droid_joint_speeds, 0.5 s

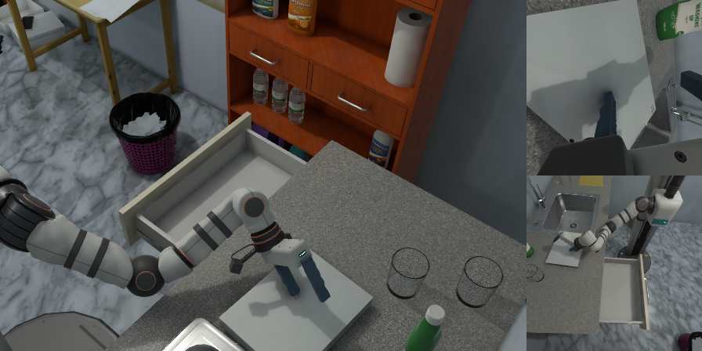R joints 33 52 75 0 -104 -19, 374 -625 957, -10 -68 -73, -11 -72 69, 96. Torso joints 689. Camera -204 -977 2035, 54 42 -73, 63 -78 2

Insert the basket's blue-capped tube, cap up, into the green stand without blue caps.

[0.26, -0.44, -0.05, -0.49, -0.13, -0.07, 0.00, 0.000]
